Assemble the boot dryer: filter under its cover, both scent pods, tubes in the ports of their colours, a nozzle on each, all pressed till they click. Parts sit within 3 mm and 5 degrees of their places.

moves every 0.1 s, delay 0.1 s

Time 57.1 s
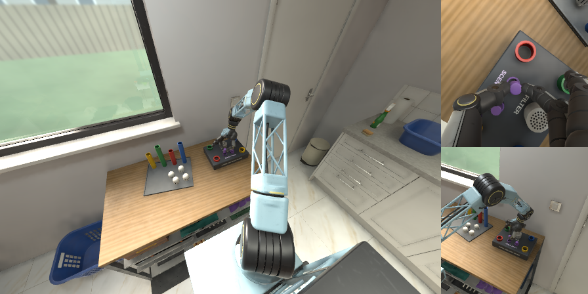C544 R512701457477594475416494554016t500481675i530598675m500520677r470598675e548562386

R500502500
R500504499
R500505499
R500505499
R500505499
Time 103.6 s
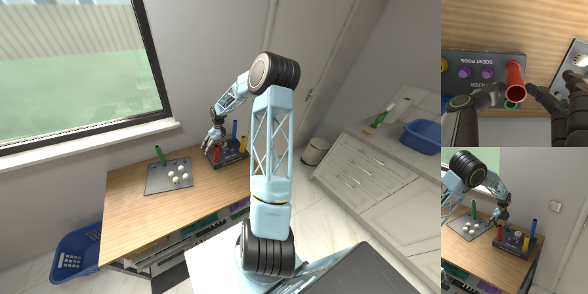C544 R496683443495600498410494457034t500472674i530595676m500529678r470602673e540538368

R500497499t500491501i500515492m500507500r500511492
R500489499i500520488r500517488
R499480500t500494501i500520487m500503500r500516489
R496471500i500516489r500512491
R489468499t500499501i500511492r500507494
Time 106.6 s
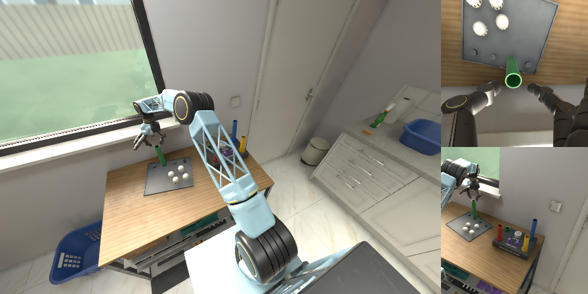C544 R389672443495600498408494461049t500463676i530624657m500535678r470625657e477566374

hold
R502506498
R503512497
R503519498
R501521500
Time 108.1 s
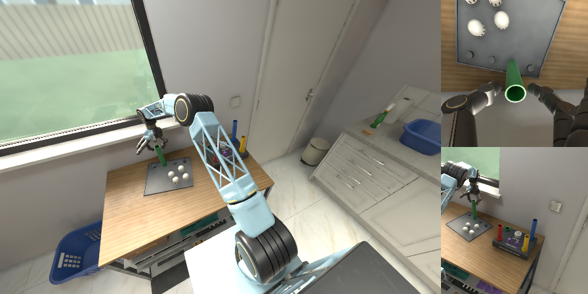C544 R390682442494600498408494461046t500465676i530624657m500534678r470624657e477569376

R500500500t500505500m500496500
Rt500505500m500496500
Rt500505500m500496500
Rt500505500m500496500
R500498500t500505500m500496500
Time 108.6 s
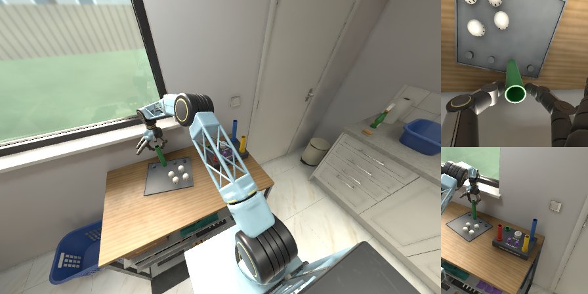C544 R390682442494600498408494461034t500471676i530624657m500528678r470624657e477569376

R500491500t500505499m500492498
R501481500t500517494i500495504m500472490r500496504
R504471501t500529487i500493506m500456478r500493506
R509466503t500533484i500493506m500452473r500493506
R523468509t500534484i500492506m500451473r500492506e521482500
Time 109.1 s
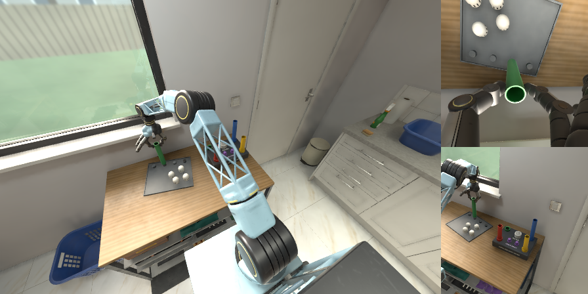C544 R392672443494600498408494461028t500474675i530619662m500525677r470619662e479564374

R537473514i500492506r500492506
R546480517i500492506r500492506
R548485517i500492505r500492505
R548490517i500492505r500492505
R550492519i500493504
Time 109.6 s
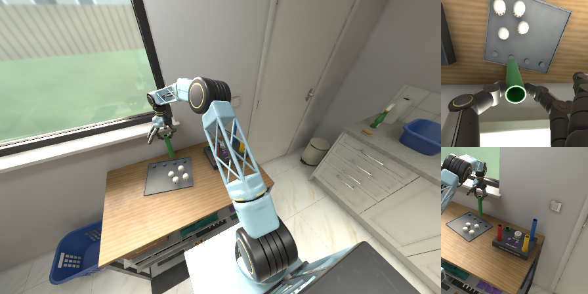C544 R414662451494600498408494461028t500474675i530606671m500526677r470607671e495554375

R550493518i500493504r500493504
R549493518
R549493518i500495502
R549493518
R549493518i500497501r500498501
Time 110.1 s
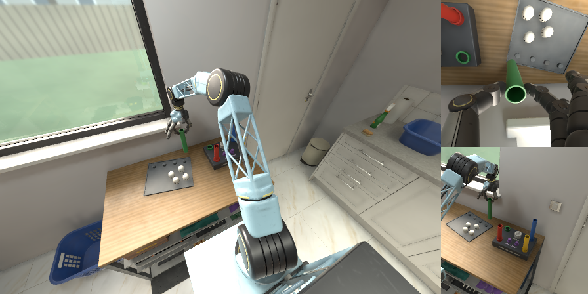C544 R440658460494600498408493461028t500474675i530598675m500526677r470600674e510549375

R549492518i500496501r500498501
R550493518
R550494518
R549495518
R547495517
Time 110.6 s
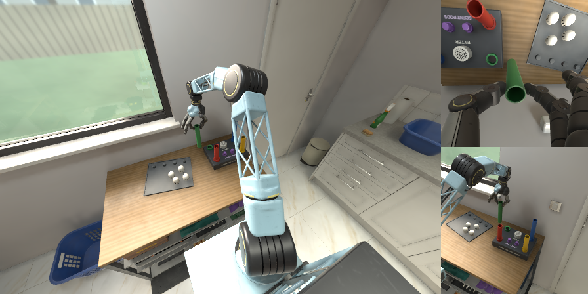C544 R466655469494600498408493461028t500474675i530594676m500526677r470599675e524547376

R541498515
R533501512
R520507507
R509510503
R502508501
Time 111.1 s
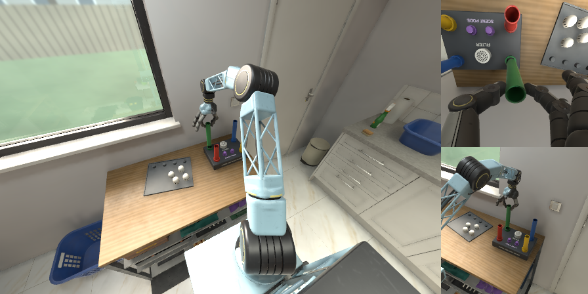C544 R481657474494600497408493461028t500474675i530594676m500526677r470599675e531548377

R500503500
hold
hold
R500500500
R500502500
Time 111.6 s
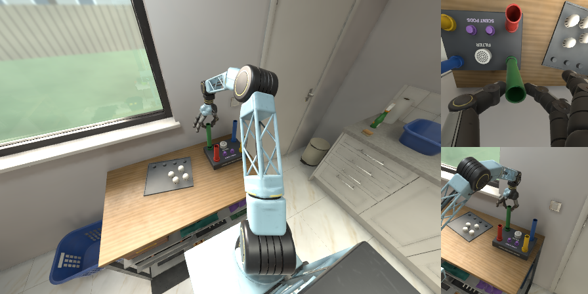C544 R481658474494600497408494461028t500474675i530594676m500526677r470599675e531548378

R500504500
R500505500
R500505500
R500505500
R500505500
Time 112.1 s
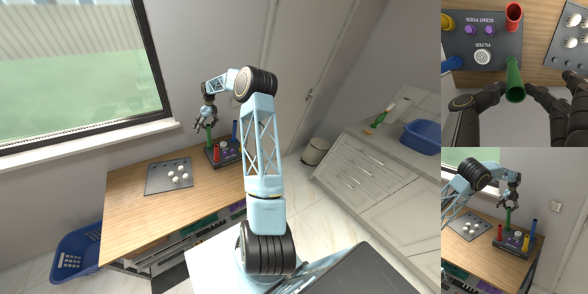C544 R481660475494600497408494461028t500474675i530594676m500526677r470599675e531549379

R500505500
R500505500
R500505500
R500506500
R500506500
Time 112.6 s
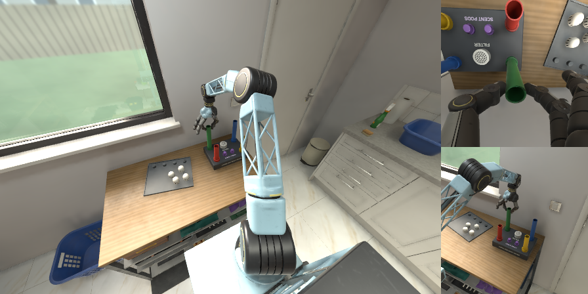C544 R481663475494600497408494461028t500474675i530594676m500526677r470599675e530550379

R500505500
R500505500
R500505500
R500505500
R500505500
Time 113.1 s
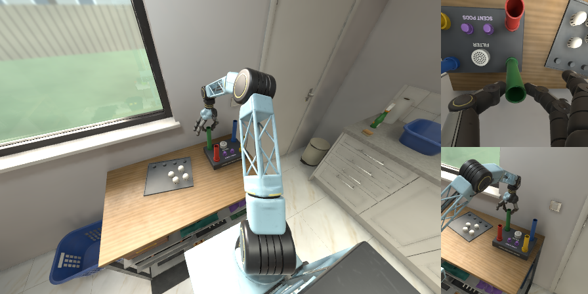C544 R481666475494600497408494461028t500474675i530594676m500526677r470599675e530552380

R500505499
R500505500
R500503500
hold
hold
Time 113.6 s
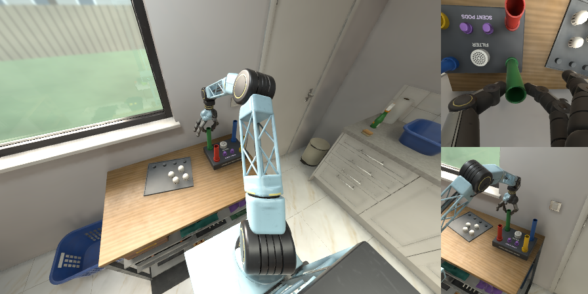C544 R481667475494600498408494461028t500475675i530594676m500526677r470599675e530552381

R500507500
R500512500
R500515499
R500517499
R501518500
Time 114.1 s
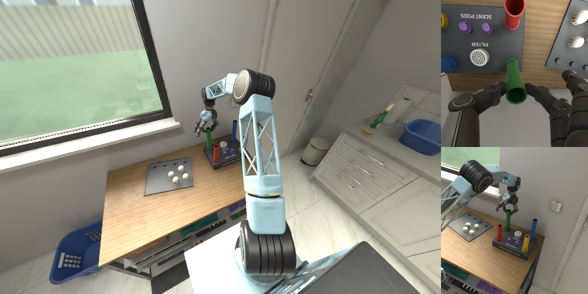C544 R480668475494600498408494461028t500476674i530594676m500527677r470599675e530552382

R501518500
R499512500
R499506500
R499501500
R499497500
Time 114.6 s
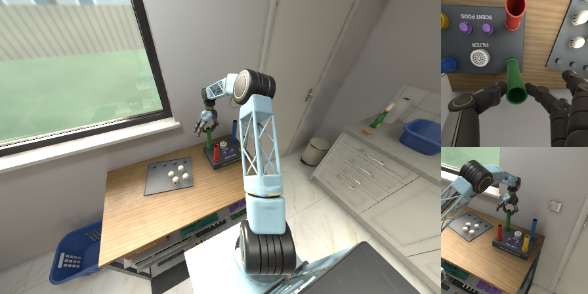C544 R481668475494600498408493461028t500476674i530594676m500527677r470599675e530552381

R499497500
hold
hold
Rt500517494m500473490
R499499500t500501500m500499500
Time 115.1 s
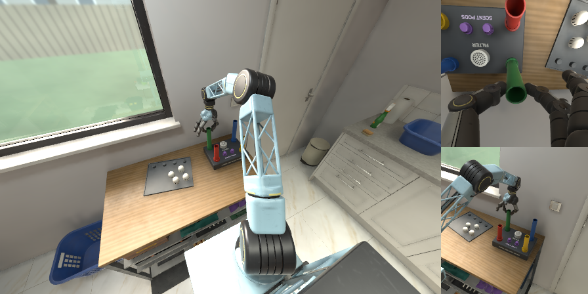C544 R481668475494600497408494461028t500475675i530594676m500527678r470599675e530552381

Rt500499500m500501500
hold
Rt500500499
Rt500499500i500502499m500500499r500502499
Rt500495500i500506498m500504500r500505497
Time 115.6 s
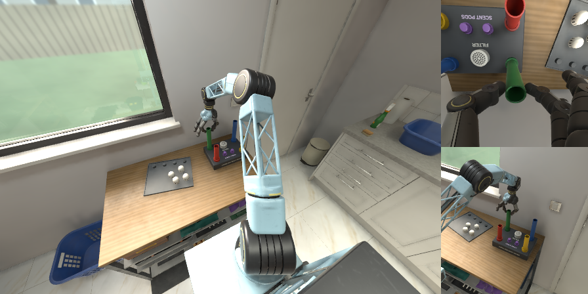C544 R481668475494600497408494461034t500472675i530594676m500529678r470599675e530552381

R500496500t500490500i500518491m500509500r500515491
R500488500t500486500i500518490m500510500r500519488
R500478499t500491500i500516490m500507500r500515489
R498470496i500514490m500503500r500511491
R491468489i500511492r500507494
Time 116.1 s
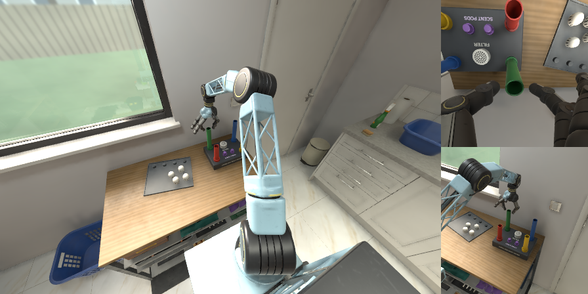C544 R480659474494600498408494461055t500460675i530617663m500538678r470618662e530549378

R480473478t500500501i500507494r500506495
R471486468e492482483
R466502465500502500500i500503498e489486486
R467516467500505500500i500504496e486491490
R468525470499507500500i500503497
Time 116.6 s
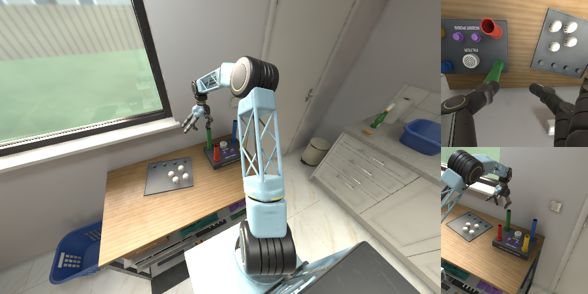C544 R466655459494600498407494464056t500460676i530624658m500538678r470624657e525540370

R469530472499507500500i500501499
R471534474500507500500
R472536476500508500500
R472536476500508500500
R473537477500509500500
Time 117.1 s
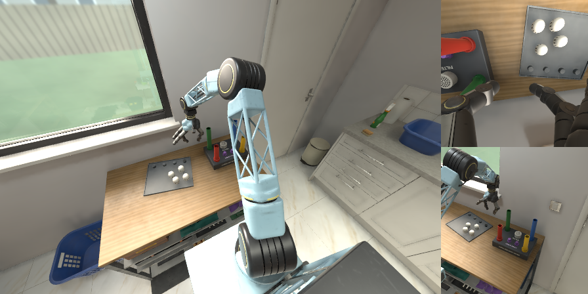C544 R451673446495600499403494478055t500460676i530625657m500538678r470624657e515542370

R473537477500509501500
R473537477500508501500
R473537477500508500500
R473537476500508500500
R473537477501508500500
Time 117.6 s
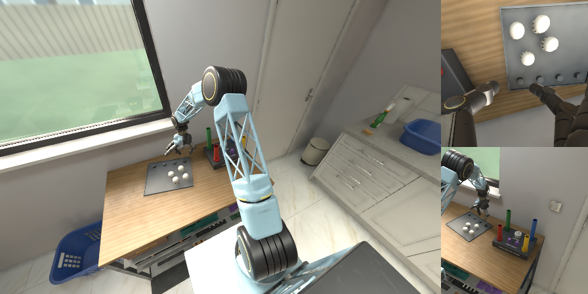C544 R436693434495600499400494494055t500460676i530625657m500538678r470624657e501548372

R476535480501507500500
R481531483500506500500
R487525489500504501500
R495520495
R498513499
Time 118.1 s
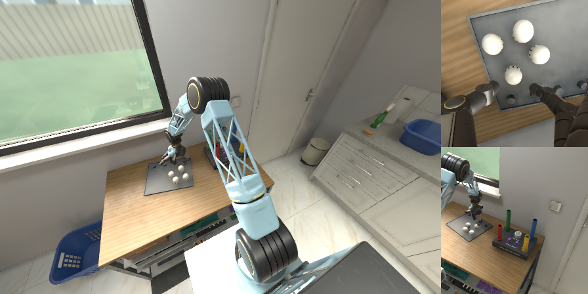C544 R427708427494600500400494503055t500460676i530625657m500538678r470624657e490555373

R500506500500500500500
hold
hold
hold
R501505501
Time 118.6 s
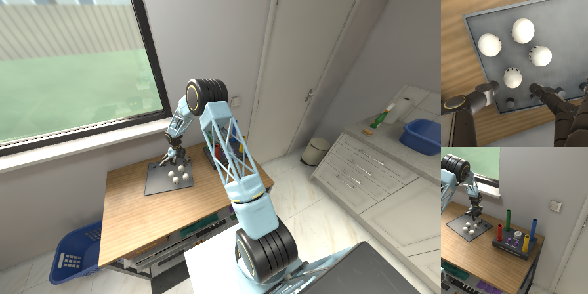C544 R427710427494600500400494503055t500460676i530625657m500538678r470624657e490556373

R502510501
R502517501
R501520501
R501521500
R500519500
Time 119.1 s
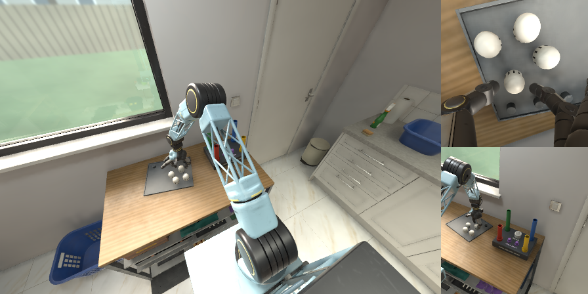C544 R428718427494600500400494503055t500460676i530625657m500538678r470624657e488561376

R500514499
R500510499
hold
hold
hold
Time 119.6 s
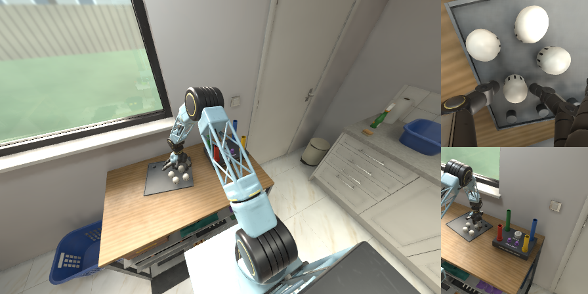C544 R428722427494600500400494503055t500460676i530625657m500538678r470624657e487564378

hold
R500501500t500504500m500497500
R500502500t500505500m500495500
Rt500505500
Rt500505500m500496500
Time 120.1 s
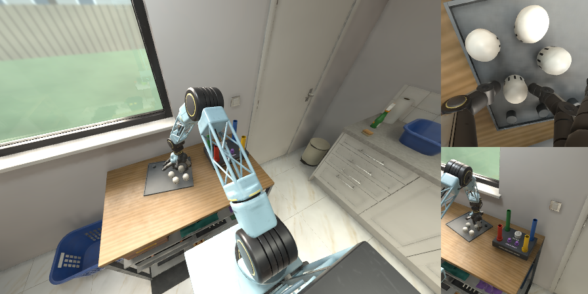C544 R428723427494600500400494503048t500463676i530625657m500534678r470624657e486564378

Rt500505500m500496501
Rt500505500m500496501
Rt500505500m500495500
R500499500t500506498i500499501m500490497
R500491500t500519494i500494505m500471489r500494505
